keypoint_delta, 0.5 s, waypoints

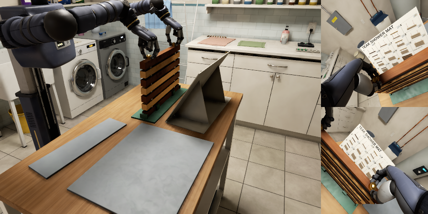R -55 258 996, 0 100 1, 98 0 -19, 16, tips 10 31 123, 24 62 124, 6 63 124, -10 43 56, -22 42 51. L 70 258 1247, -1 100 1, -93 -1 38, 15, tips 21 -31 124, 23 -62 125, 5 -61 125, -10 -42 57, -22 -42 51. Base. Camera 550, -1 46 89, 100 1 0

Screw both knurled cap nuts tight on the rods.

R502499500521501508477500490t514520493i498492498m499492497r500501500l500500500 L499500502522501501482500497t490484494i499509497m500508496r500498499l500500500 B500500500
